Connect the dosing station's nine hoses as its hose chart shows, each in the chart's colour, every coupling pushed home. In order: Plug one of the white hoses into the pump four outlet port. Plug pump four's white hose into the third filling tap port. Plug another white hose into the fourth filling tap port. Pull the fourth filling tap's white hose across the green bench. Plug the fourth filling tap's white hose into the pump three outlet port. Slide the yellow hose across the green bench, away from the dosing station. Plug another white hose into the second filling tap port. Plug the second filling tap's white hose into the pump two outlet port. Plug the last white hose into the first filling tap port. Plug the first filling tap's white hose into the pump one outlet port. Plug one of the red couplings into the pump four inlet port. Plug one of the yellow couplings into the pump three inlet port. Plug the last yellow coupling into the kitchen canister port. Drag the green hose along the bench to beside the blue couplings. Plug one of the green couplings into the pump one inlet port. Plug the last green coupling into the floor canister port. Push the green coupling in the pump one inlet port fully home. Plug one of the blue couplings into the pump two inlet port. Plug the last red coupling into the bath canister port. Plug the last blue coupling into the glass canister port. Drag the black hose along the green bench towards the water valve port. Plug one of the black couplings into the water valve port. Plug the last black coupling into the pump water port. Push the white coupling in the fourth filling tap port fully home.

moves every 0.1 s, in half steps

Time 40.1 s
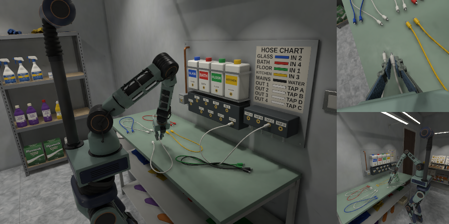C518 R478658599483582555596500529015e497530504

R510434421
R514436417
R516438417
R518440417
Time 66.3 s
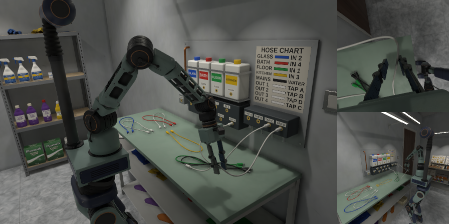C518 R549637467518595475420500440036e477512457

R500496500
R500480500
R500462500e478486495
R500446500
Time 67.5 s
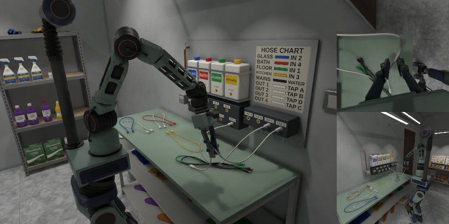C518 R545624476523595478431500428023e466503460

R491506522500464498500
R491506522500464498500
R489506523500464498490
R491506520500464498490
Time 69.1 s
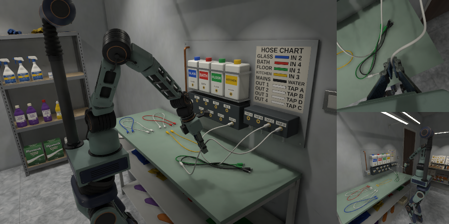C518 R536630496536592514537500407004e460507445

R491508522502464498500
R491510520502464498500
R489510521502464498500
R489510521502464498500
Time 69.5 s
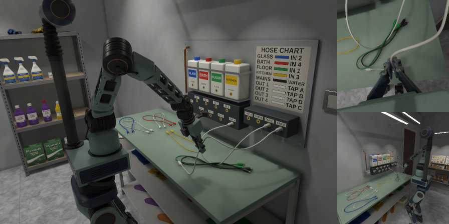C518 R534632500533591524558500419004e462514435

R491510520502464498500
R491510520502464498500e515558449
R489510521502464500500
R489510521502464500500
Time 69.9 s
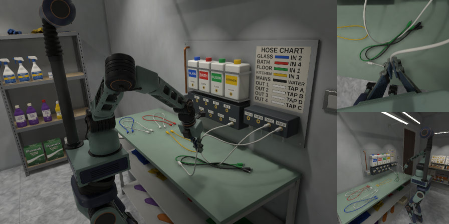C518 R531635506525591534580500441004e465526425

R491510520502464498500
R491512520502462498500
R489512521502464500500
R489512521502464500500
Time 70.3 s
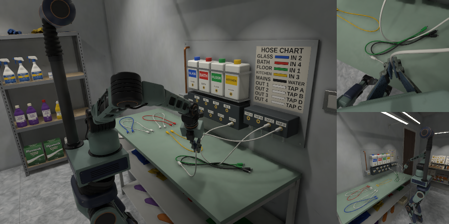C518 R529637510515590541594500465004e469538419

R491512518502464498500
R491512518502464500500e523556485
R491512518502464500500
R489514521502464500500
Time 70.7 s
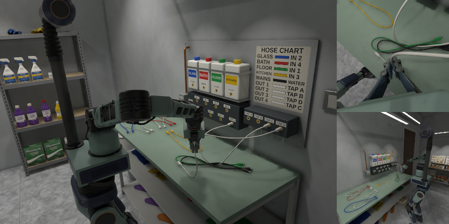C518 R527640514503589545600500493004e475549416

R489514519502464500500
R491514518502464500500
R491514518504464500500
R491514516502464500500
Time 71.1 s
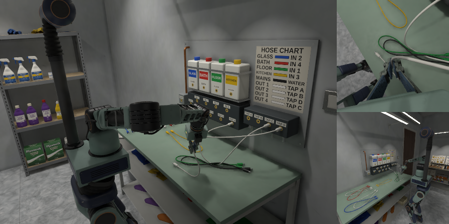C518 R525643518491588546598500520004e481558418

R491516516502464500500e533540518
R491518516502464500500e531538518
R491518514502466500500e531536522
R489518515502464502500
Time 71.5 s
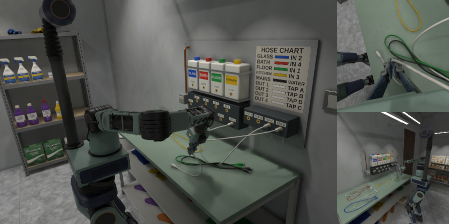C518 R523646522478588543589500546004e488567422

R491520514502464502500
R493522510500466500500
R490522508500472500500
R491526510500480500500
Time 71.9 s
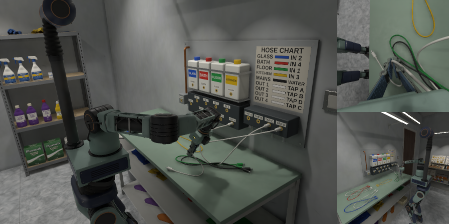C518 R523651524467587537575500566004e495572428

R489532511500490500518
R488524507
R488512503498498498500
hold
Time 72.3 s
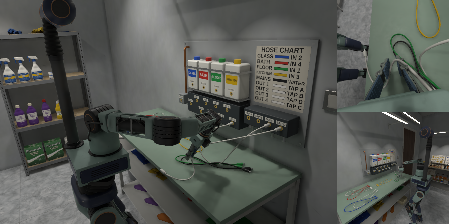C518 R522655525465586536572500570023e496575430

hold
hold
hold
hold
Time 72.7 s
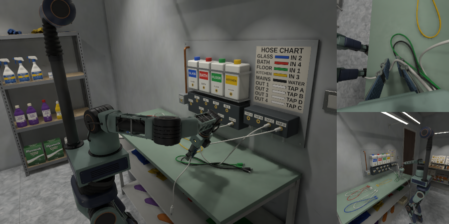C518 R522655525465586536572500570023e496575430

hold
hold
hold
hold
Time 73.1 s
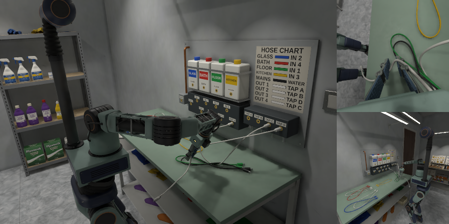C518 R522655525465586536572500570023e496574430

hold
hold
hold
hold
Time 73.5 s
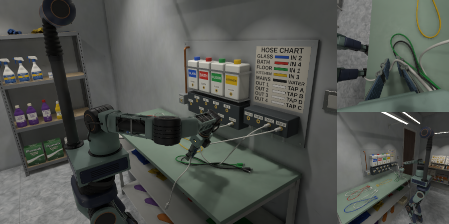C518 R522655525465586536572500570023e496574430

hold
hold
hold
hold
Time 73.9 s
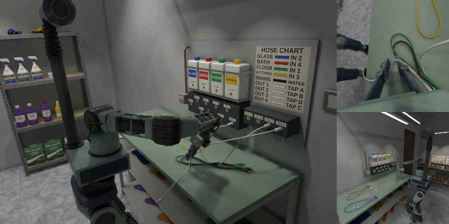C518 R522655525465586536572500570023e496574430

hold
hold
hold
hold
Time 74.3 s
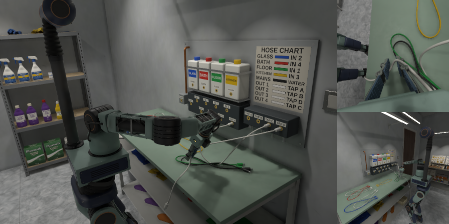C518 R522655525465586536572500570023e496574430

hold
hold
hold
hold
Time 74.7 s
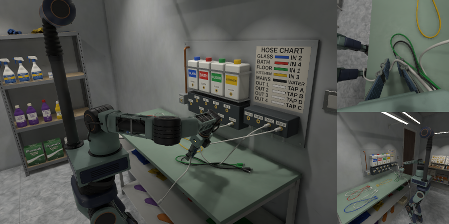C518 R522655525465586536572500570023e496574430

hold
hold
hold
hold
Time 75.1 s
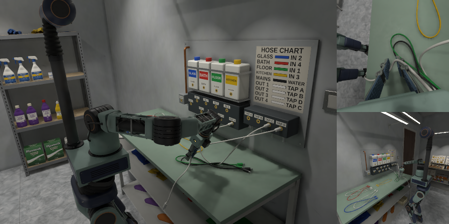C518 R522655525465586536572500570023e496574430

hold
hold
hold
hold
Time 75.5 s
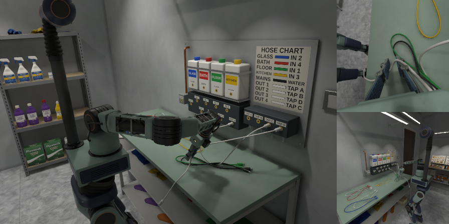C518 R522655525465586536572500570023e496574430

hold
hold
hold
hold
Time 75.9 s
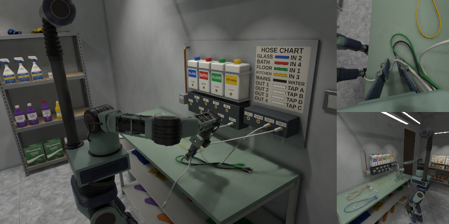C518 R522655525465586536572500570023e496574430

hold
hold
hold
hold
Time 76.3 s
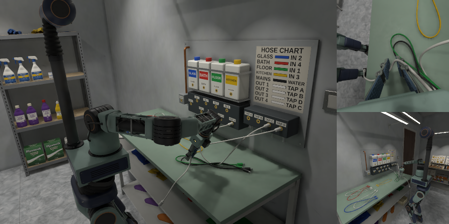C518 R522655525465586536572500570023e496574430

hold
hold
hold
hold
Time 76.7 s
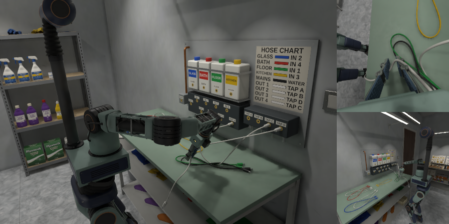C518 R522655525465586536572500570023e496574430

hold
hold
hold
hold
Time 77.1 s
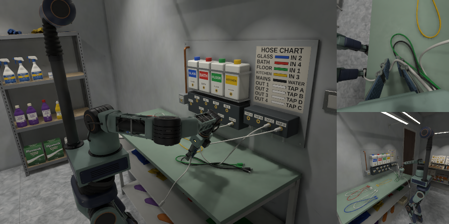C518 R522655525465586536572500570023e496574430

hold
hold
hold
hold
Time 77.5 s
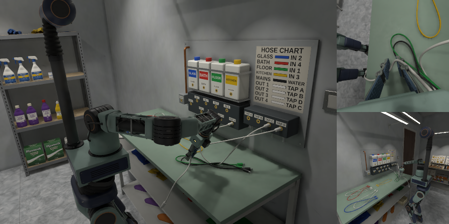C518 R522655525465586536572500570023e496574430

hold
hold
hold
hold
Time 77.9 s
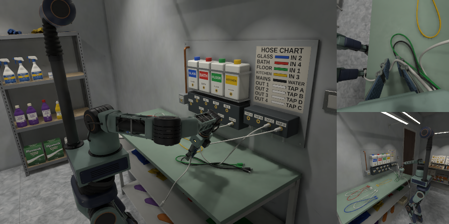C518 R522655525465586536572500570023e496574430

hold
R494502504500498498490
R494502504500498498490
R494502502498500500490
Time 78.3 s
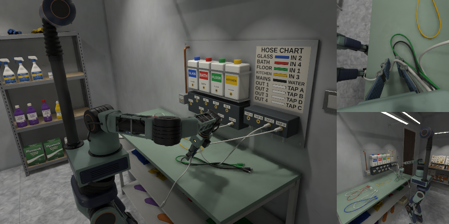C518 R522655525465586536571499570017e496575430

R494502502498500500491
R494502502500500498493
hold
hold
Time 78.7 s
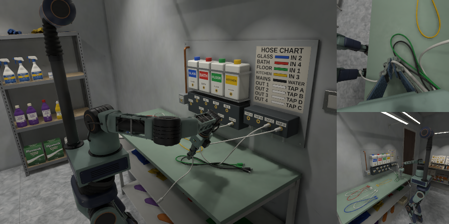C518 R522655525465586537572499569005e496575430

hold
hold
hold
hold
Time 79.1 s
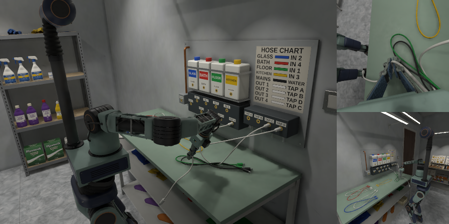C518 R522655525465586537572499570005e496575430

hold
hold
hold
hold
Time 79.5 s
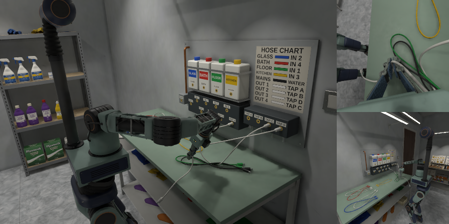C518 R522655525465586537572499570005e496575430

hold
hold
hold
hold
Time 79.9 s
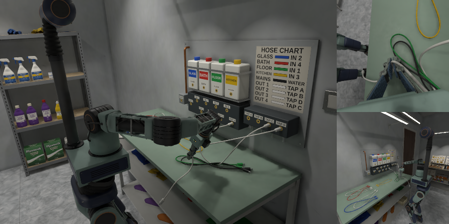C518 R522655525465586537572499570005e496575430

hold
hold
hold
hold
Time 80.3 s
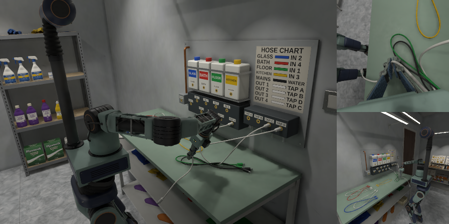C518 R522655525465586537572499570005e496575430

hold
hold
hold
hold
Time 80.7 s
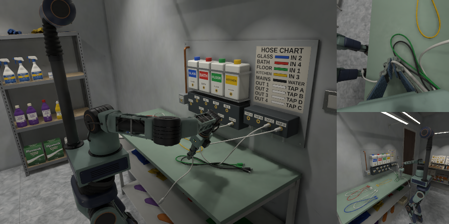C518 R522655525465586537572499570005e496575430

hold
hold
hold
hold
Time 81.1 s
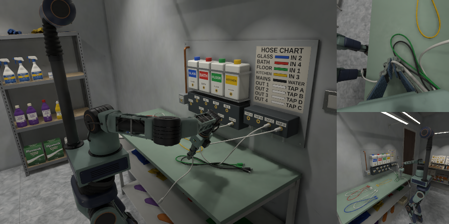C518 R522655525465586537572499570005e496575430

hold
hold
hold
hold
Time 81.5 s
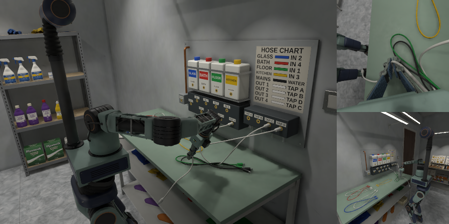C518 R522655525465586537572499570005e496575430

hold
hold
hold
hold
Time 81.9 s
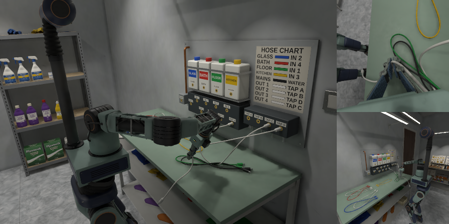C518 R522655525465586537572499570005e496575430

hold
R494502502498498500495
hold
hold
